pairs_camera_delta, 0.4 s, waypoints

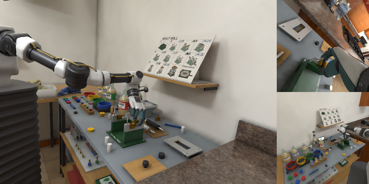R -7 162 920, -18 98 13, 55 20 -81, 18, tips 15 31 125, 24 63 126, 7 64 125, -10 43 56, -22 42 51. Base. Camera 471, 8 -97 -22

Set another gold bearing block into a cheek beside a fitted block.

position x=+0 y=+8 z=+2 rotation rx=+0.0 ry=+0.0 rz=-0.1 grip=-14 thumb thumb_x=+2 thumb_y=+18 thumb_z=-6 index index_x=-1 index_y=-10 index_z=-3 middle middle_x=-1 middle_y=-8 middle_z=-4 ring ring_x=-1 ring_y=+0 ring_z=+1 little little_x=+0 little_y=+0 little_z=+0 | base forward=+0 left=+0 turn_left=+0.0
